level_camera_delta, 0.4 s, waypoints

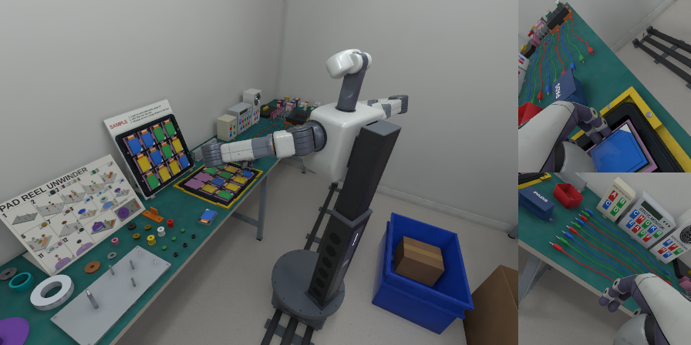R 410 683 1507, 0 100 0, -86 0 51, 64, tips 15 7 125, 24 86 126, 7 86 125, -10 40 66, -21 39 60. L -28 832 1245, -1 100 2, -47 1 -88, 54, tips 16 -9 124, 24 -79 125, 6 -79 125, -10 -42 59, -22 -41 54. Base. Camera 854, 4 55 83, 100 -6 0

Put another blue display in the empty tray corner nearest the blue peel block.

R500500500500500500501t500499500i500500500m500500500r500500499l500500500 L499502498500500500485t500499500i500501500m500501500r500501500l500500500 B500500500
